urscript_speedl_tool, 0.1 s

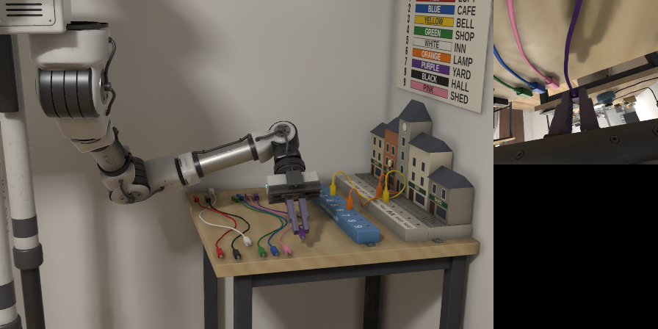R 113 469 1269, 13 68 -72, 99 -8 10, 11. Base. Camera 517, 0 25 97, 100 0 0

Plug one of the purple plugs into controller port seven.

speedl(in_tool([0.026, 0.072, -0.101, 0.14, 0.56, 0.80]), a=5)
rq_move(255)
set_base([0.000, 0.000, 0.00])
